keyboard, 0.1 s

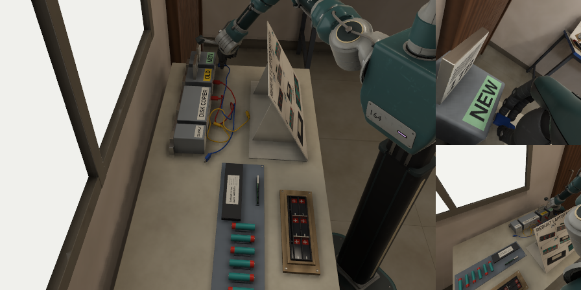R 23 966 1409, -7 99 11, 11 -10 99, 12, tips 14 33 124, 23 60 125, 6 61 125, -10 43 56, -22 42 51. Base. Camera 1012, 0 71 70, 100 -1 0

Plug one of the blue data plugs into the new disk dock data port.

> a2 e1 x12
